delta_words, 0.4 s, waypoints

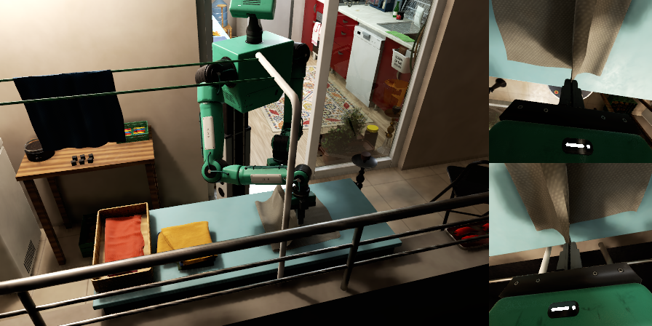R 236 1070 1102, 4 98 -20, 97 1 24, 2. L 168 1073 1378, 0 100 1, -97 1 -24, 2. Base. Camera 2013, 0 58 82, 100 -1 0

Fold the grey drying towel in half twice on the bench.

R right 0 close 1 L right 0 close 1 B528559499
